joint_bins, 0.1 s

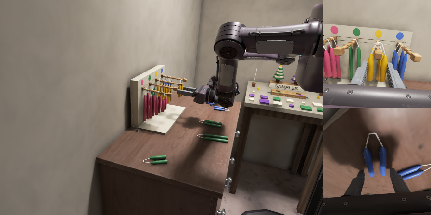R joints 17 58 -22 91 -71 -6 32, 481 -295 26, 21 46 -86, -90 43 0, 53. L joints 88 -3 -139 89 1 -94 -42, 587 -41 146, 100 1 3, 1 -100 0, 39. Torso joints 790. Base. Camera 301 953 501, 33 -86 -40, -93 -37 3

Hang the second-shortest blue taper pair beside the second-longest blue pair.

128 128 128 127 128 128 127 123 127 128 127 125 128 130 129 69 128 128 128 128
